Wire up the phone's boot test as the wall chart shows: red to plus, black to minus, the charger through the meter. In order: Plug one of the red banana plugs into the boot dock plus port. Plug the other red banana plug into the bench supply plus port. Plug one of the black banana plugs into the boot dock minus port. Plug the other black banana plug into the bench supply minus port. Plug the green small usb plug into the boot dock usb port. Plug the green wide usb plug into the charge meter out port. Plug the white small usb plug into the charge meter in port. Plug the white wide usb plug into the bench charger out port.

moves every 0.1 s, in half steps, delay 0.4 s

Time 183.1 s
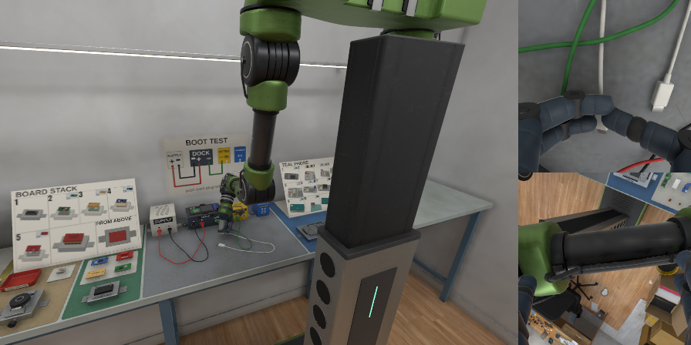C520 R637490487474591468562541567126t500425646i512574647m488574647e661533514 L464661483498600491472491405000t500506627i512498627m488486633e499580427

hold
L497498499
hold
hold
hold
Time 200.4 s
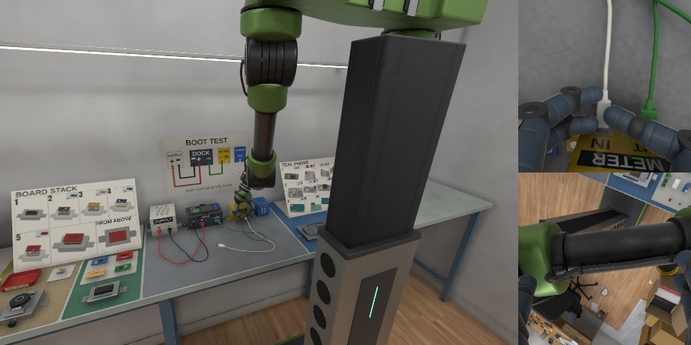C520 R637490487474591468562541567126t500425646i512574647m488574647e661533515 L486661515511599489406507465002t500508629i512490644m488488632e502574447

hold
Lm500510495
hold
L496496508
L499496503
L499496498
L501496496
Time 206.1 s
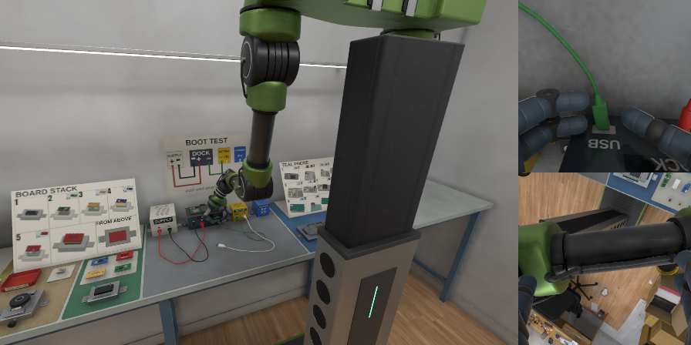C520 R637490487474591468562541567126t500425646i512574647m488574647e661533514 L454662503501600499406500466027t500523629i512479630m488479630e497579432

hold
Lt500496500i500505500m500505500
hold
Lt500496500i500505500
Lt500496500i500499500m500505500
Lt500496500i500499500m500505500
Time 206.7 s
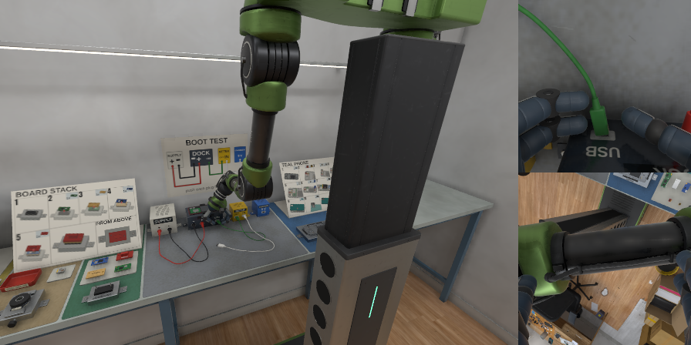C520 R637490487474591468562541567126t500425646i512574647m488574647e661533514 L454663503500600500406500466026t500522629i512480630m488479630e497579432

Lt500496500
Lt500496500m500499500
Lt500496501
Lt500496501
Lt500495500
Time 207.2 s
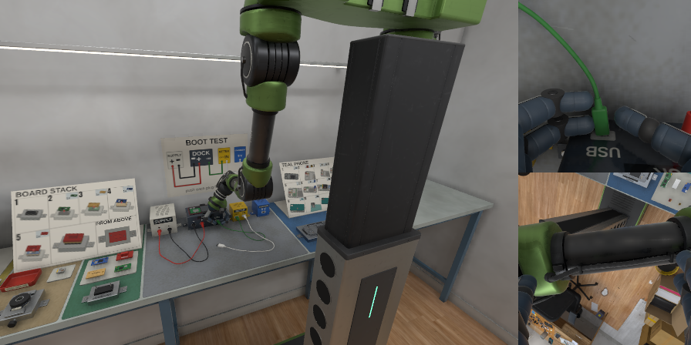C520 R637490487474591468562541567126t500425646i512574647m488574647e662533514 L454663503500600500406500466015t500516629i512482631m488486631e497579432

Lt500495500
Lt500495500
Lt500499498i500502499m500502499
Lt500496496i500505498m500505498
Lt500492494i500509497m500509497
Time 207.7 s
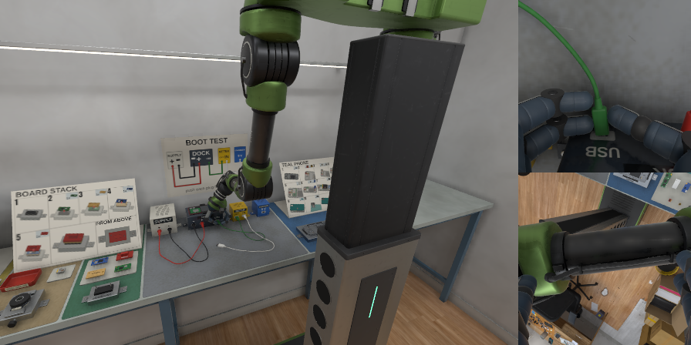C520 R637490487474591468562541567126t500425646i512574647m488574647e661533514 L454663503500600500406500466010t500510630i512482631m488484631e497579432

Lt500491494i500508497m500509497
hold
hold
L497498503
L496496506
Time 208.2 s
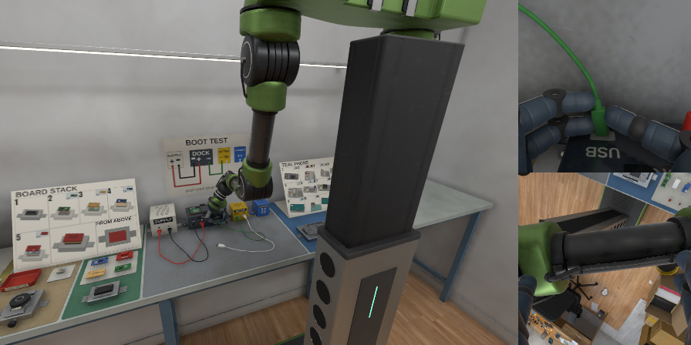C520 R637490487474591468562541567126t500425646i512574647m488574647e661533514 L454663503500600500406500466006t500508629i512484630m488486630e497579432

L495496510
L494496513
hold
L494496513
hold
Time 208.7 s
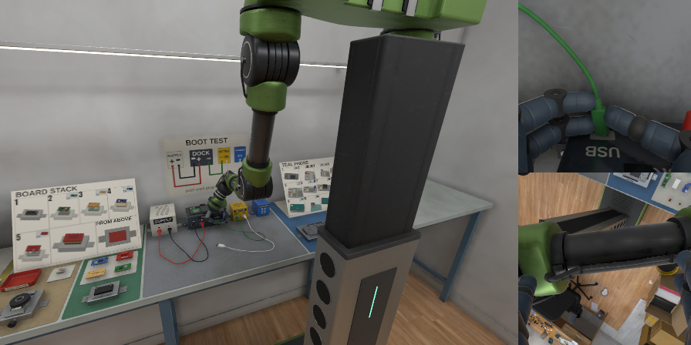C520 R637490487474591468562541567126t500425646i512574647m488574647e661533514 L454663503501600499406500466006t500508628i512484630m488486631e497579432

hold
L491496510501506502500
L488496508501510502500
L487496507503514501500
L487496507502516499500
L488496508
